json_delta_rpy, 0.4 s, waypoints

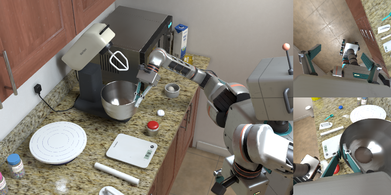R 379 -575 1112, 64 42 -64, 55 -84 -1, 7. L 451 288 1444, 0 0 -100, 0 -100 0, 144. Camera 876 674 2262, -31 -70 -64, -92 40 2

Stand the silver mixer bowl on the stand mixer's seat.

{"right": {"position": {"x": -12.1, "y": -99.5, "z": -5.9}, "rotation": {"roll": -0.7, "pitch": -0.5, "yaw": -9.2}, "grip": 0.00}, "left": {"position": {"x": -0.2, "y": 0.5, "z": -0.2}}}
